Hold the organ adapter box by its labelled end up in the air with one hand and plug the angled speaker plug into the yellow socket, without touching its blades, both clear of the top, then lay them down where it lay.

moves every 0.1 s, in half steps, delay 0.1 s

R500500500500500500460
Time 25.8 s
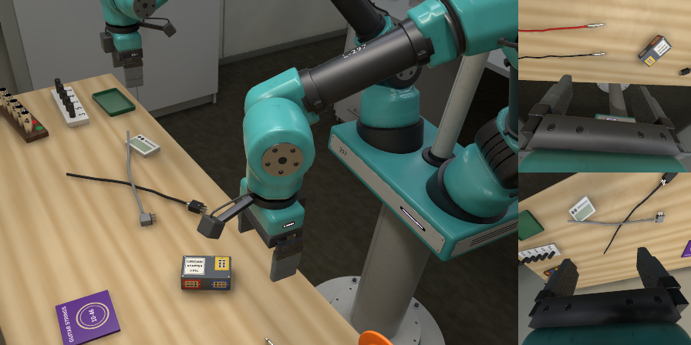C539 R435646512500600500546500411094 L513643379500600500455500589094

R502504496500504500460
R503510490500512500460
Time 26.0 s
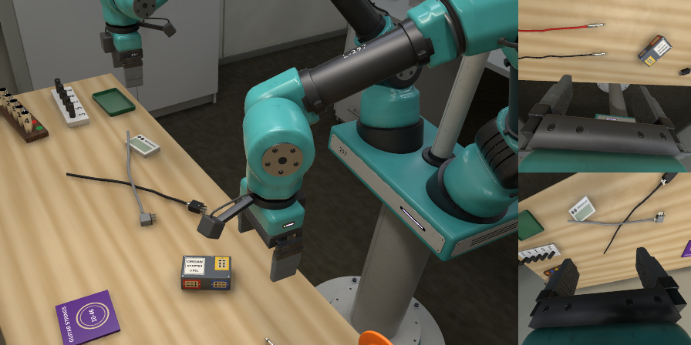C539 R436646511500600500545500410082 L513643379500600500455500589094

R506522478500524500460
R508532467500536500462
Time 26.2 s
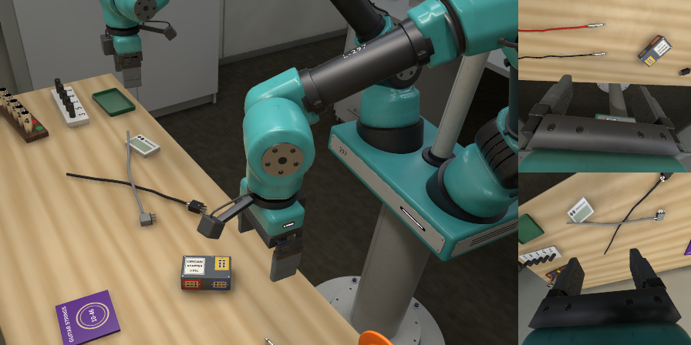C539 R436648509500600500537500407064 L513643379500600500455500589094

R510540457500544500500
R511544454500548500500
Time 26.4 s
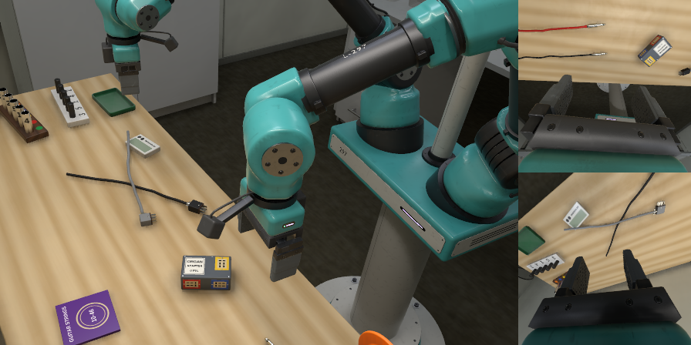C539 R437651506500600500525500403051 L513643379500600500455500589094

R512544453500550500500
R512546453500552500500
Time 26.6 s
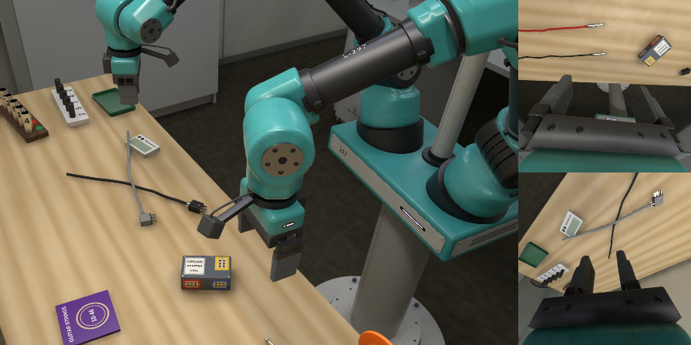C539 R439657500500600500502500400035 L513643379500600500455500589094

R512544453500552500500
R512546453500550500500
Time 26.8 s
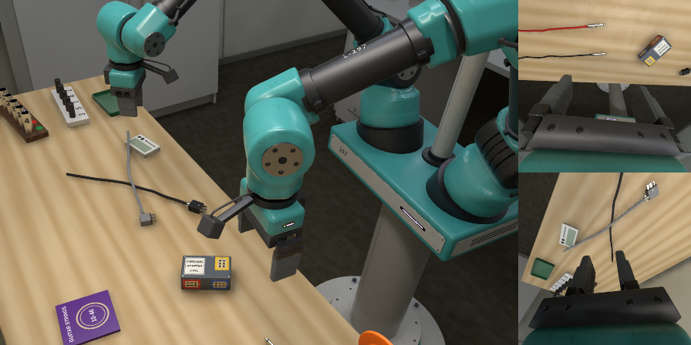C539 R440661496500600500487500401035 L513643379500600500455500589094

R511544454498550501500
R512546453498550501500
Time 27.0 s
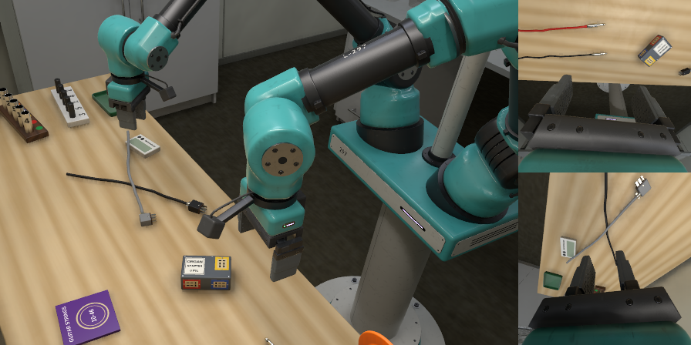C539 R441667489500600500464500407035 L513643379500600500455500589094

R512544453500550500500
R512546453500550500500
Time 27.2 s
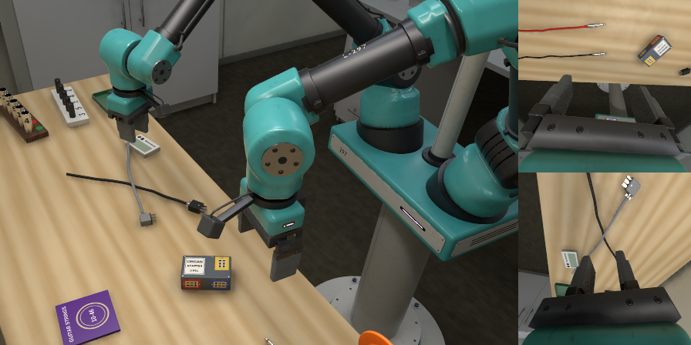C539 R442671486500600500451500413035 L513643379500600500455500589094

R512546453500550500500
R512544453500550500500
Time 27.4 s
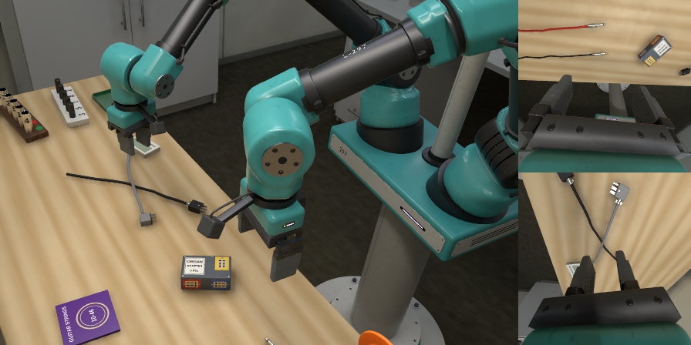C539 R444677479500600500432500427035 L513643379500600500455500589094

R512544453500550500500
R511544454498550501500
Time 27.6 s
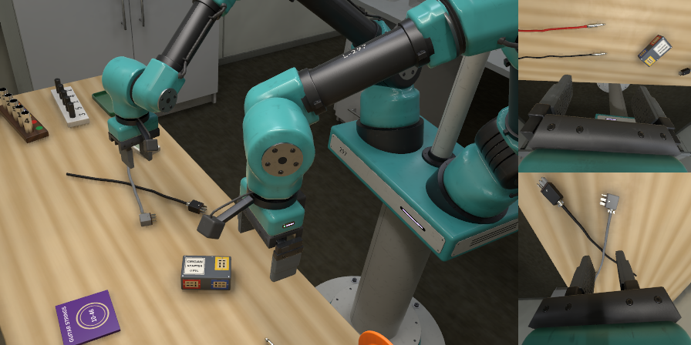C539 R445681475500600500422500437035 L513643379500600500455500589094

R510548460498546501500
R509552466500540500500
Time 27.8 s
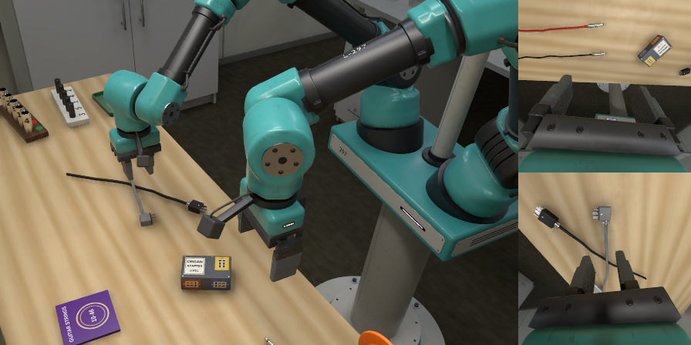C539 R446687470500600500410500456035 L513643379500600500455500589094

R506554475500528500500
R504554485500514500500
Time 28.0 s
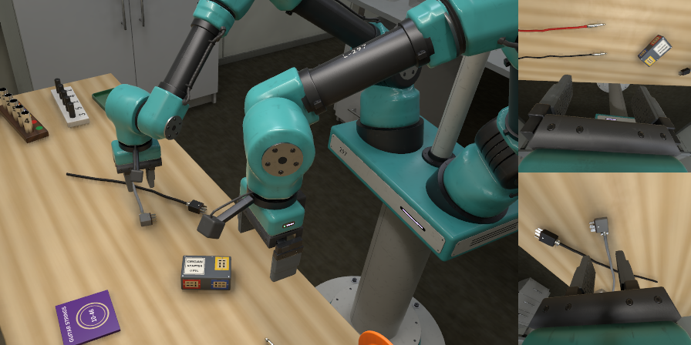C539 R447692467500600500406500465035 L513643379500600500455500589094

R502546496
R500528500
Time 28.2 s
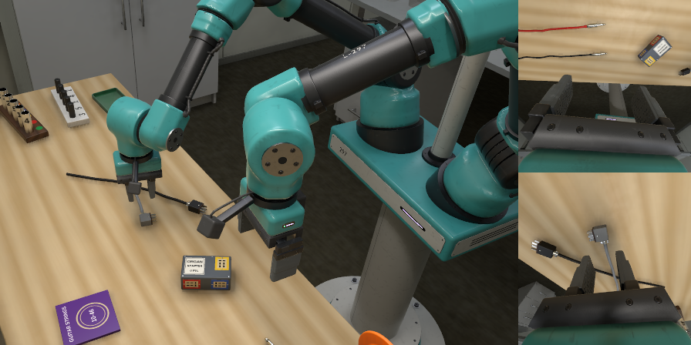C539 R447698466500600500405500469035 L513643379500600500455500589094

R500512500
hold
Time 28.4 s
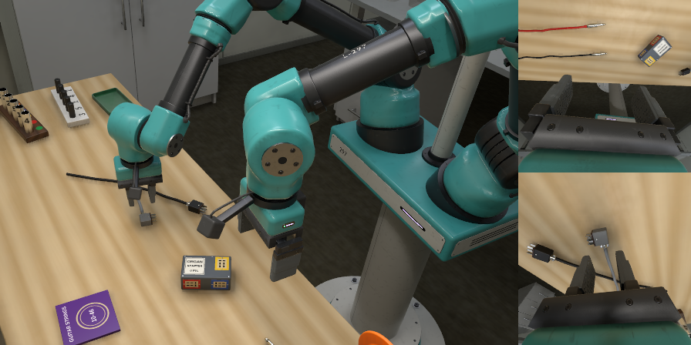C539 R447700466500600500405500469035 L513643379500600500455500589094

R500500500
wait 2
R496512505
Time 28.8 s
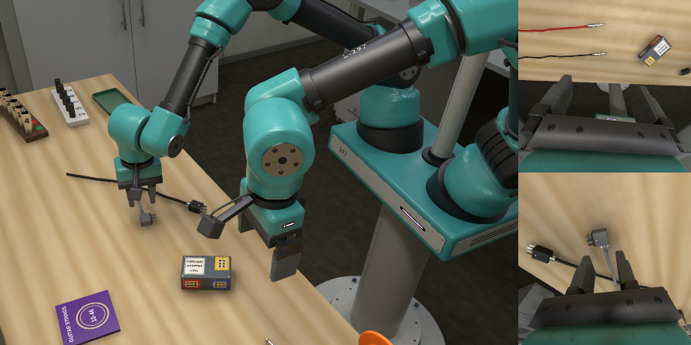C539 R447700466500600500405500468035 L513643379500600500455500589094

R494524509
R494538512500498500500
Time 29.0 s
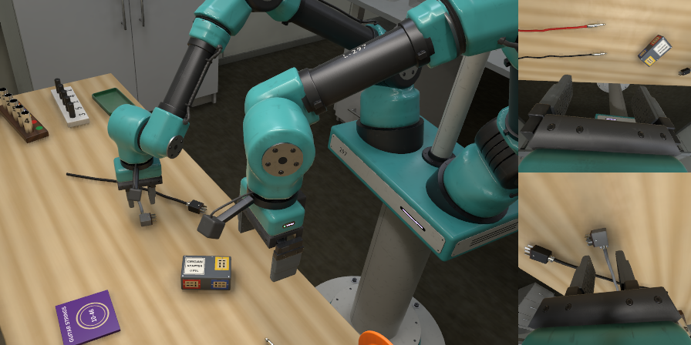C539 R447702467500600500405500468035 L513643379500600500455500589094

R496544511
R498542507
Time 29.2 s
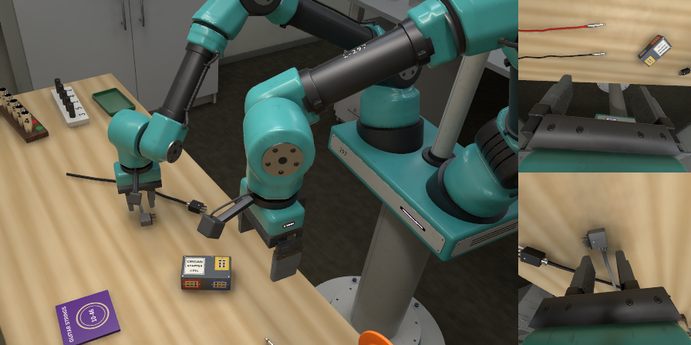C539 R446707468500600500405501468035 L513643379500600500455500589094

R500532503498500501464
R501520502
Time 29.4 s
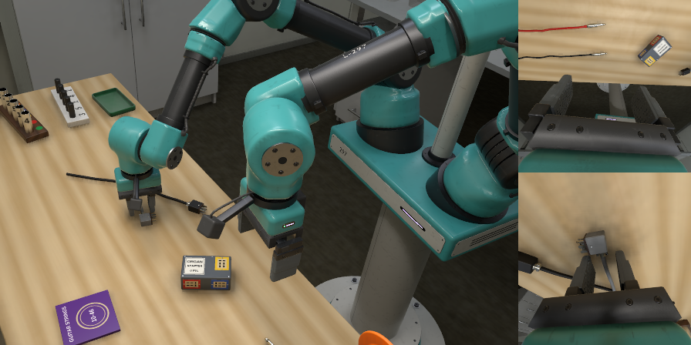C539 R446711468500600500405500468034 L513643379500600500455500589094

R500508500
hold
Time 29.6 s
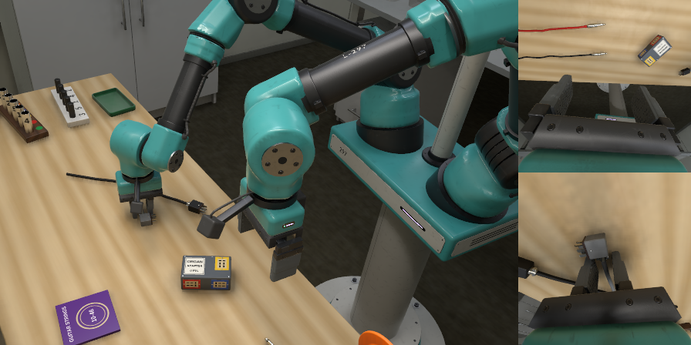C539 R446712469500600500405500468020 L513643379500600500455500589094

hold
R500500500
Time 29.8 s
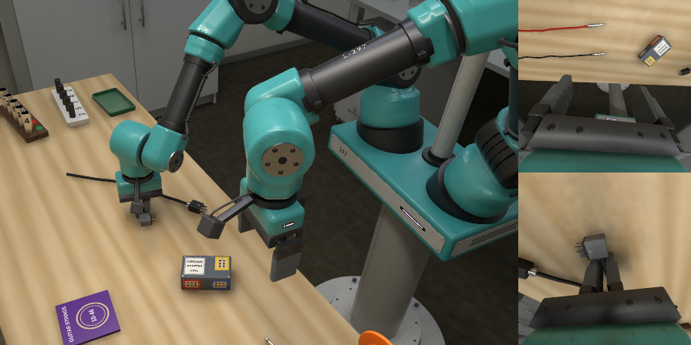C539 R446712468500600500405500468009 L513643379500600500455500589094

hold
hold
R502488499 L502496506501498502460
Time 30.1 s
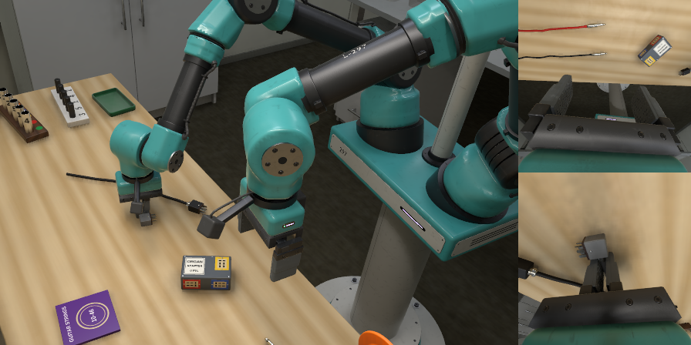C539 R446712468500600500405500468008 L513643379500600500455500589094

R505472496 L504490515504494505460
R511450492500498500500 L506480525504490509460
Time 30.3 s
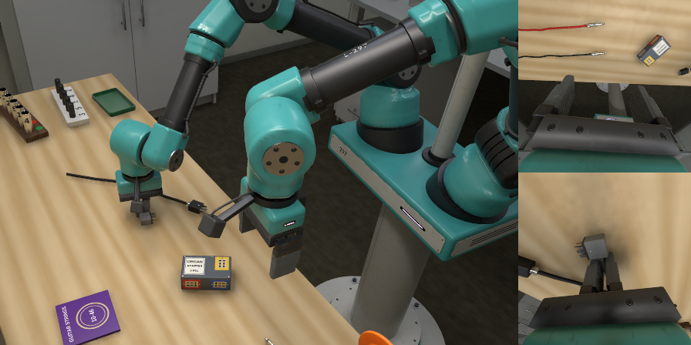C539 R447710468500600500405500468008 L513643380499600501454499589084

R521434484498496497500 L510474533507486512460
R537422470490492493500 L513468540508484514468
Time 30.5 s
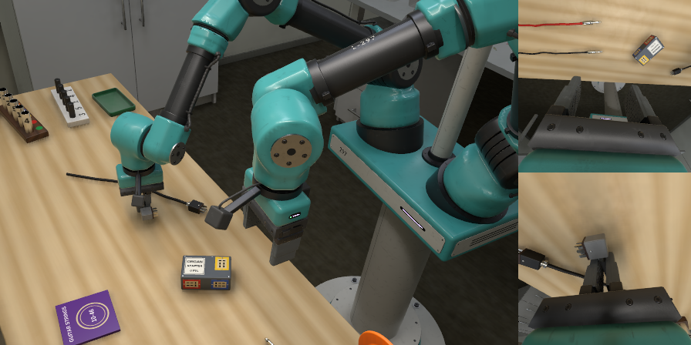C539 R449702467500600499406500466008 L514640384494600503449494586061

R555420454480488487500 L513466540511484514500
R571420442471482482500 L511468542511484514500
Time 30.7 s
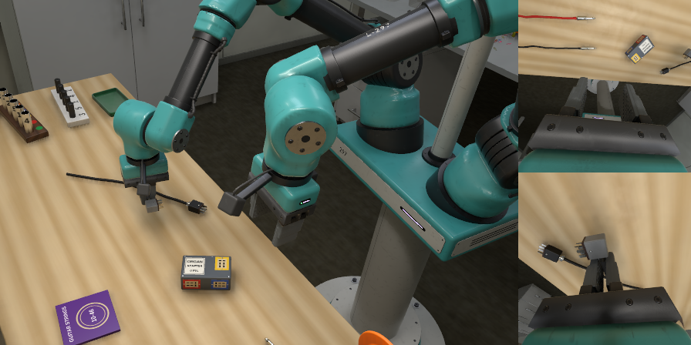C539 R453696463503600494407501463008 L516637387489599505445490583048

R582420433466478478500 L512468543509482516500
R586420431462476476500 L511468542508482514500
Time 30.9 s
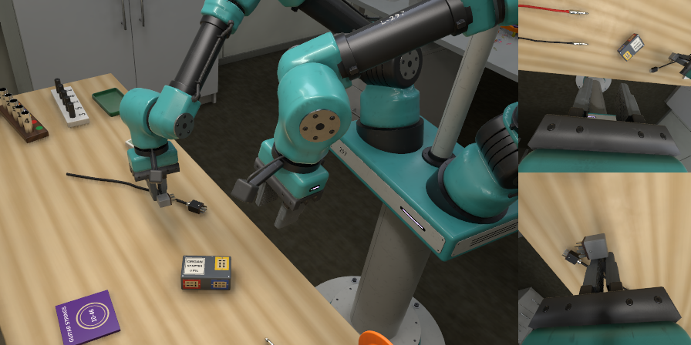C539 R463685455513597481411503455008 L517632393482598508440482578038

R588418427462476476500 L511466542511484514500
R589418428462476476500 L511466542511484514500
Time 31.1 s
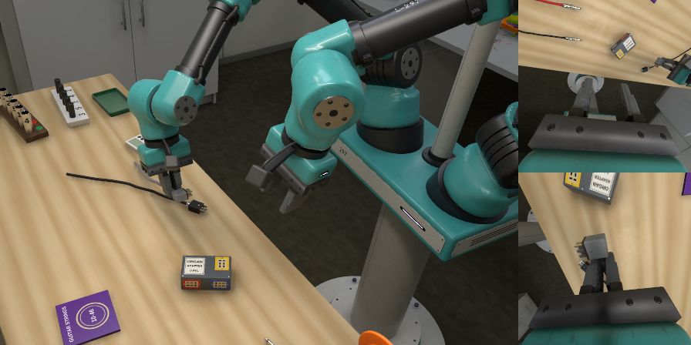C539 R470678449521594472414503448008 L518630396478597510437478574038

R589420428462476476500 L513466540509482516500
R587418430461476474500 L512466543509482516500
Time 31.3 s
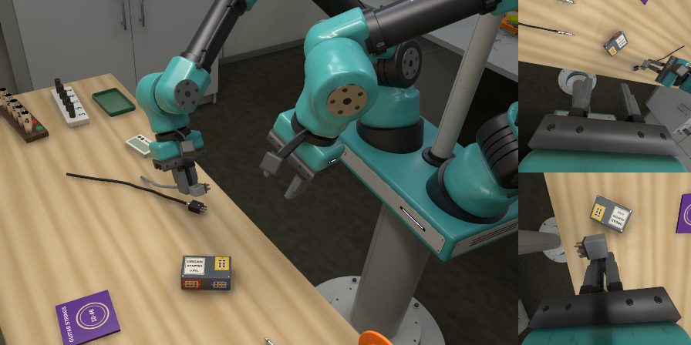C539 R480670442531587462419503441008 L519626401471595512433472569038

R588416431462476476500 L513468540508484514500
R587416432462476476500 L509472536507486512500
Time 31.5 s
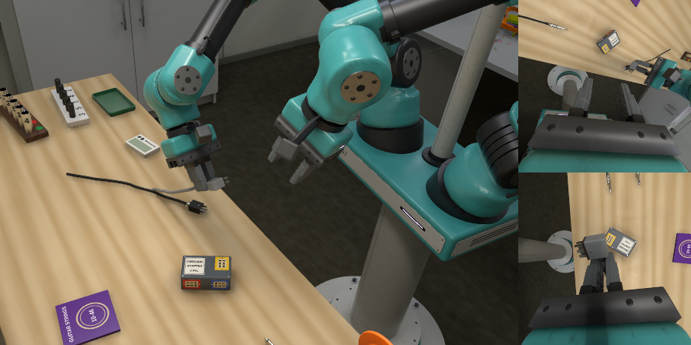C539 R491659432544576452426500432008 L521622407464592513430464562038

R587416432462474476500 L508478527507488510500
R585418434462476476500 L505486516505494506500
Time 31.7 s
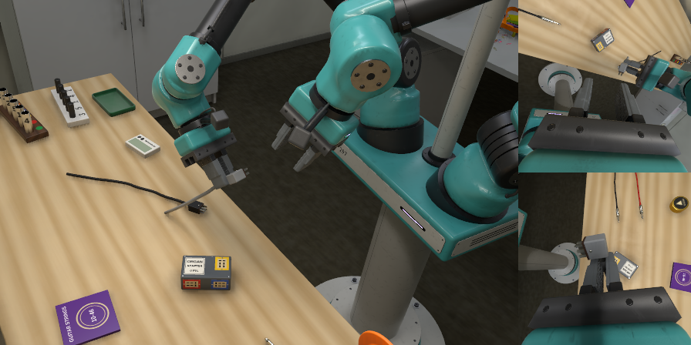C539 R499652427552567448431497427008 L522620409461591513429461559038

R582422439463478478500 L503494508502498503500
R567434450468480481500
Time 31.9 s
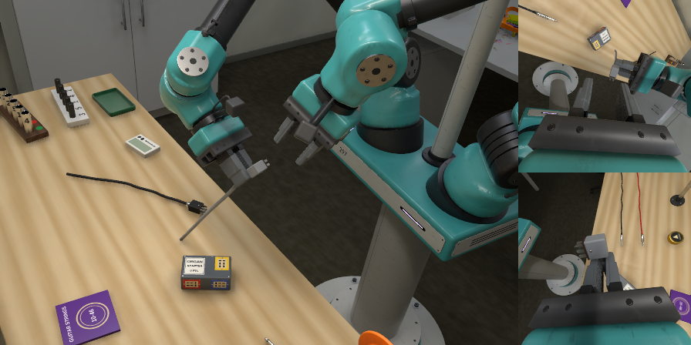C539 R508643420562555444437492423008 L522618410458590513429459557038

R546454465478486487500
R526476481488492491500
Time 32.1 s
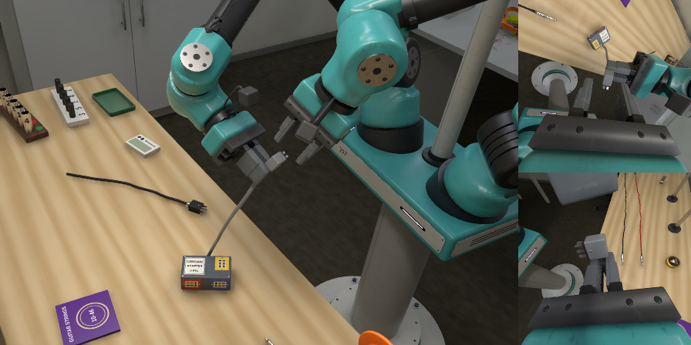C539 R514636415569546443442487420008 L522618411458590513429459557038

R508492491
R500498497499500498500
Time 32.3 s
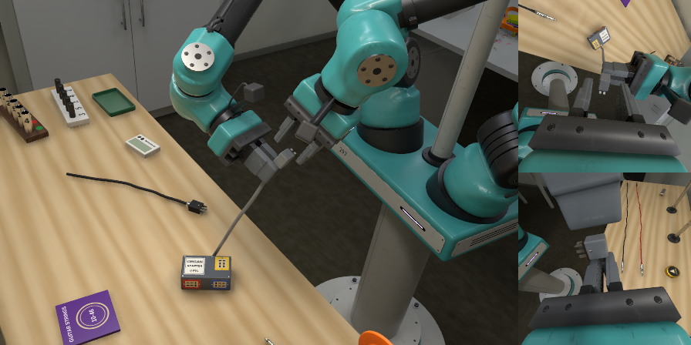C539 R516634413571542443444486419008 L522618411458590514429459557038

R500500500
hold
hold
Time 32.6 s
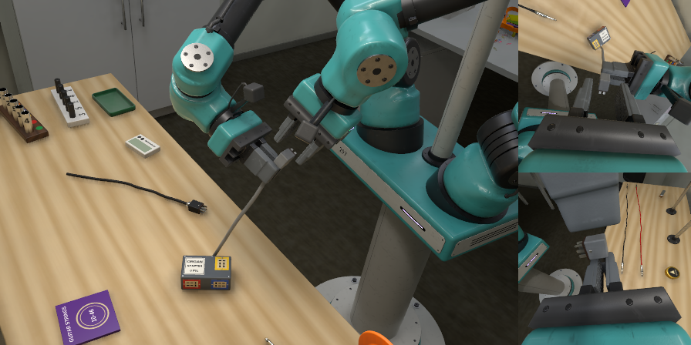C539 R517634413571542443443486419008 L522618411458590514429459557038

hold
L496510501501500502500
L490520503501500504500
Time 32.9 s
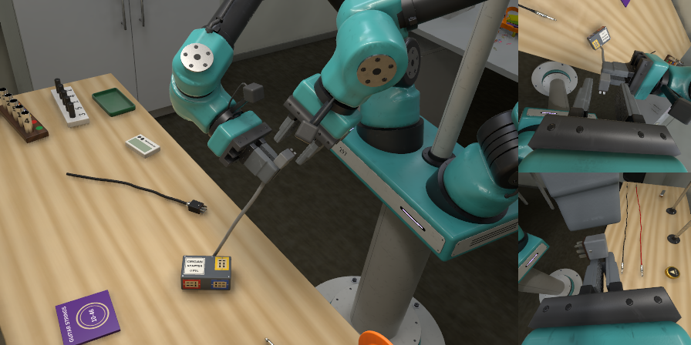C539 R517634413571542443443486419008 L522618411458590514429458557038

L482532503
L482536503501500502500
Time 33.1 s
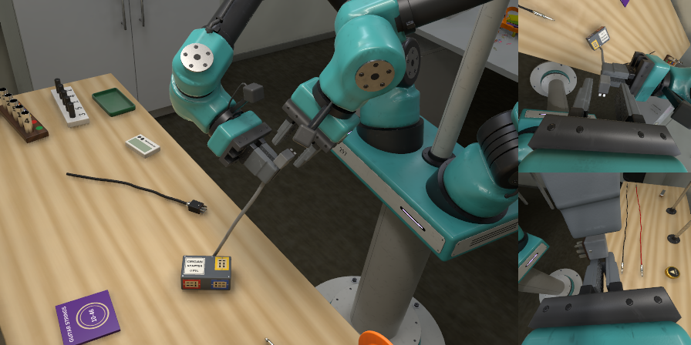C539 R516634413571542443443486419008 L521620411457589514430457557038

L485530504501500502500
L491520504
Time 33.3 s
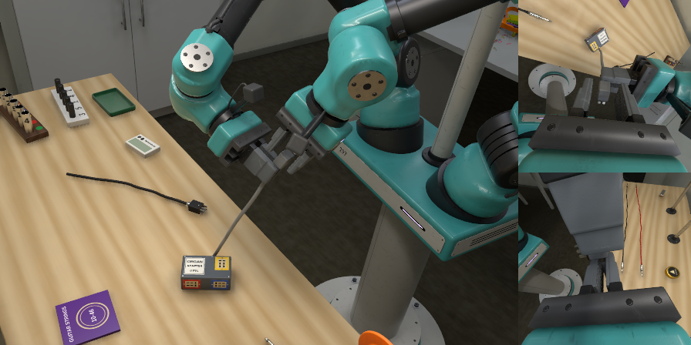C539 R517634413571542443443486419008 L519625411456589514430456556038

L495510504
hold
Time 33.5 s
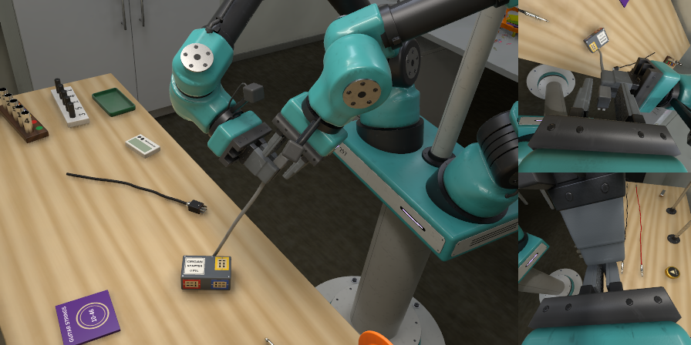C539 R516634413571542443443486419008 L518627412456589514430456557038

hold
L500500500500500500462
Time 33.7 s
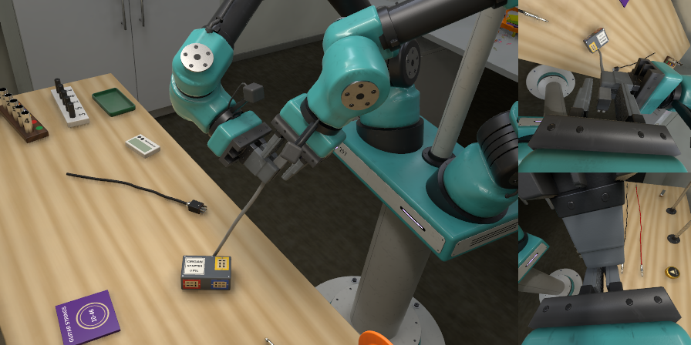C539 R516634413571542443443486419008 L518627412456589514430456557038

hold
hold
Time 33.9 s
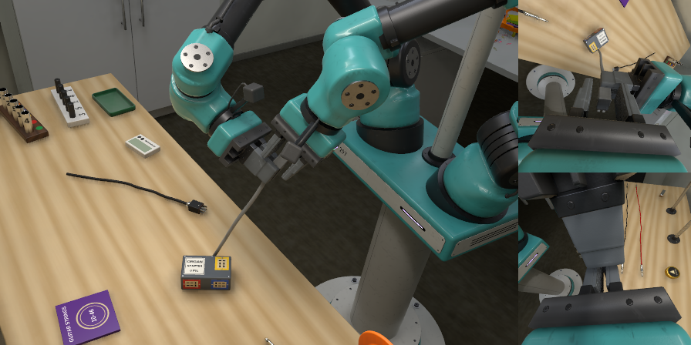C539 R516634413571542443443486419008 L518627412456589514430456557036

hold
hold
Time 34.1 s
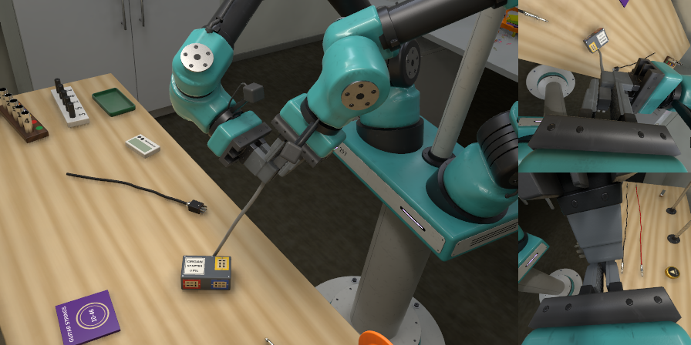C539 R516634413571542443443486419008 L518627412456589514430456557018

hold
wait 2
R500500500500500500511
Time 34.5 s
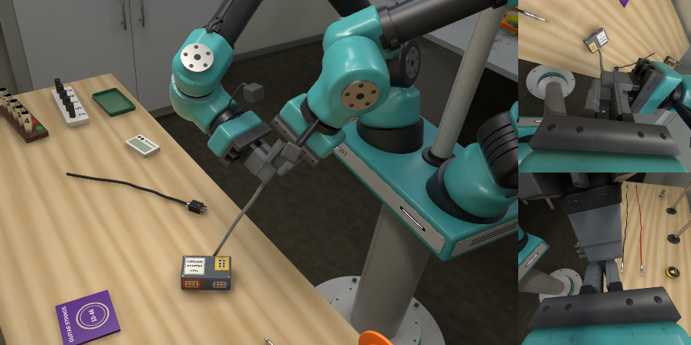C539 R517634413571542443443486419008 L518627412456589514430456557017

hold
hold
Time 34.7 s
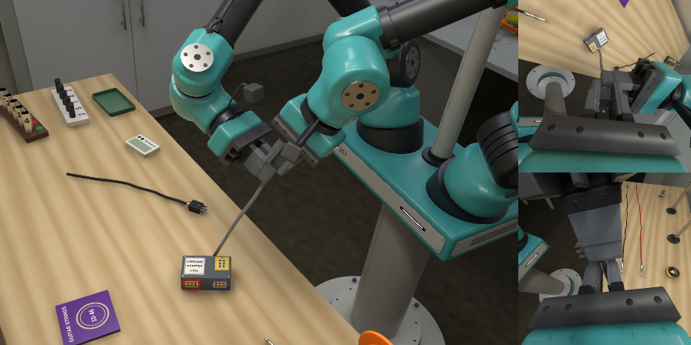C539 R517634413571542443443486419015 L518627412456589514430456557017

hold
R495498504500500500530
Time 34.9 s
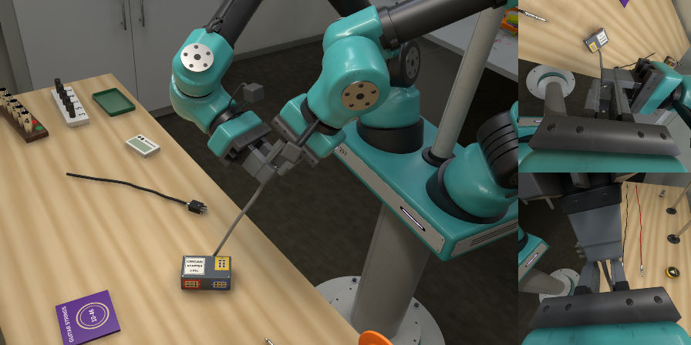C539 R517634413571542443443486419019 L518627412456589514430456557017

R486496511
R472498519501498502540 L500498500
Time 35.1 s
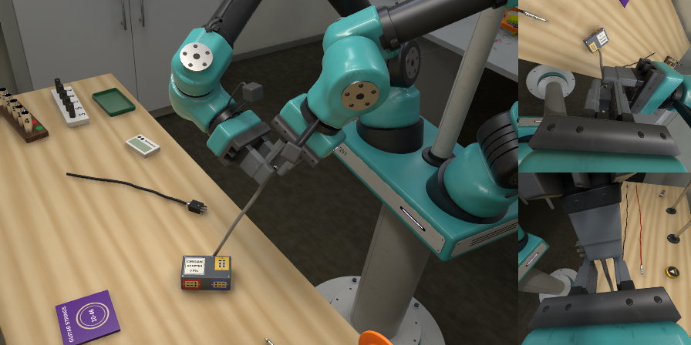C539 R515634414571542443443486419037 L518627412456589514430456557017

R459504526504496505540
R452526526507490512540 L502496496497502500500
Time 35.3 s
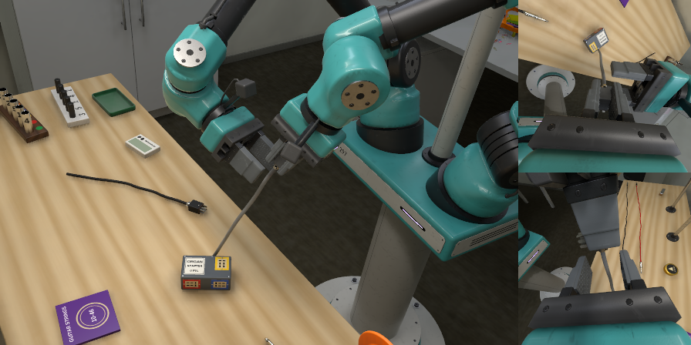C539 R511634417571544445445486418055 L518627412456589514430456557017

R453556518511482524539 L504492489494506499500
R456578508515476534500 L509484478490512497500
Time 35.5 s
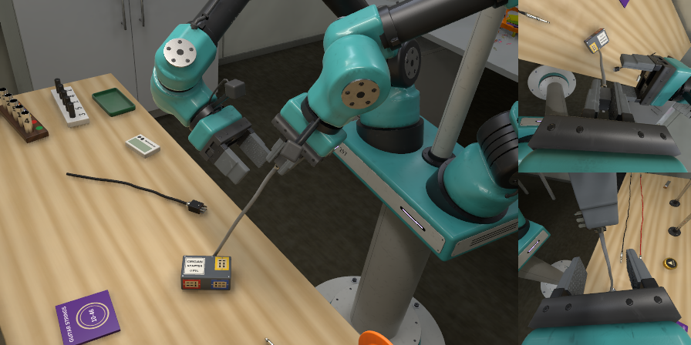C539 R507638419571549449449485415069 L518627411457589514431457558017

R458590504518472537500 L515476464484520495500
R457596502520472537500 L520468453478526491500
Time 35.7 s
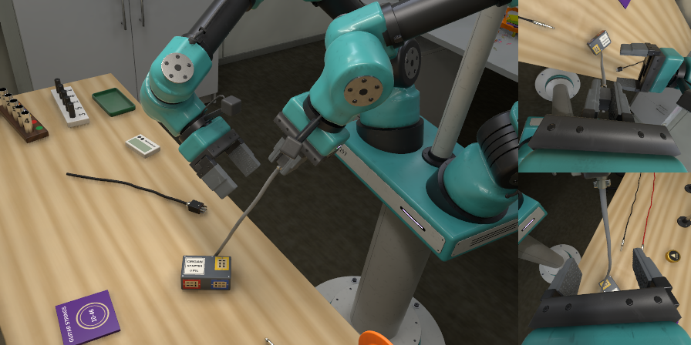C539 R502647420568561459459484410087 L519625408458590512434461564017

R458596501519472538500 L520464450477528492500
R456598501520472540500 L520464450477528492500
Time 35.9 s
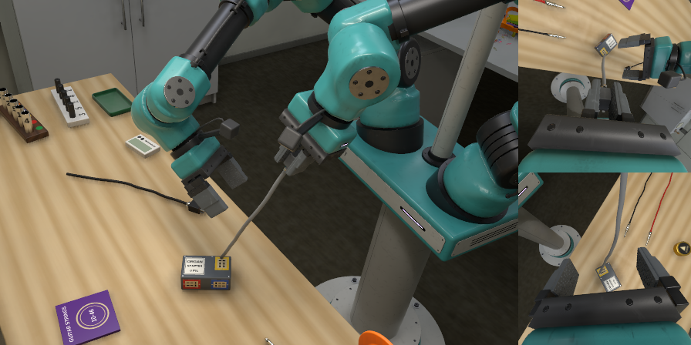C539 R497657420563572470471486405094 L521621403462592509440469573017

R454596502520472540500 L520466450476528491500
R456596501519472538500 L522464449474530492500
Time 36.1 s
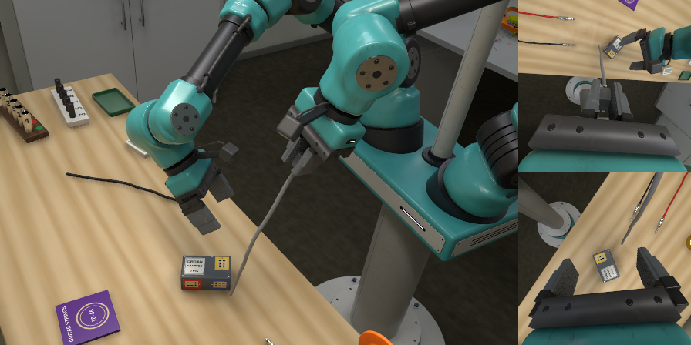C539 R492667420554582482483490402094 L524617398466594504447477582017

R460590500516474535500 L522464449475530494500
R470588500513480528500 L520462447477528492500
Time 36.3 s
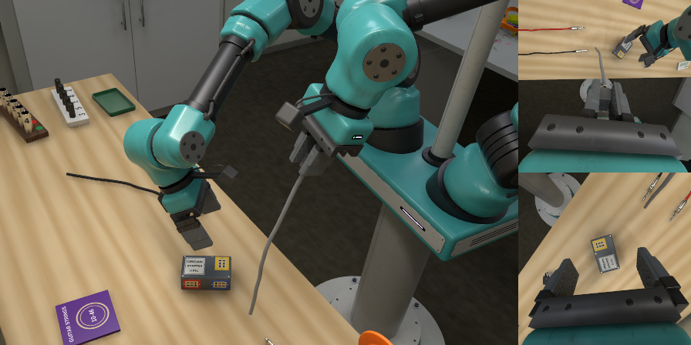C539 R487677421544589493494495400094 L526613392468595499457487589017

R483578500508488517500 L518464451476528491500
R492562499504494509500 L518466451477528492500
